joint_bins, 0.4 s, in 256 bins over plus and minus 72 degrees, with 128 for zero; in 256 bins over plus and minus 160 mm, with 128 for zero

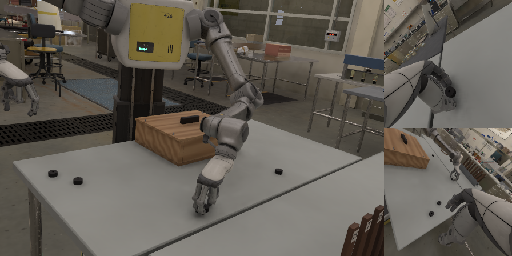R joints 81 115 -127 113 -27 32 81, 380 -480 212, 0 0 -100, 57 82 0, 69, tips 12 8 134, 26 93 136, 7 94 136, -11 44 71. L joints 43 20 -50 75 45 -50 1, 708 23 17, 2 -2 -100, -67 75 -2, 41, tips 14 -22 134, 25 -79 135, 7 -79 135, -11 -43 71. Torso joints 794. Base. Camera 1530 -373 529, -89 36 -30, 34 93 10

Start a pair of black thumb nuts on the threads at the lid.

128 128 128 128 128 128 128 169 128 128 128 128 128 128 128 128 128 128 128 128 128 128 128 128 128 128 128 79 129 124 128 128 131 128 128 132 128 128 128 128 128 128 128 128
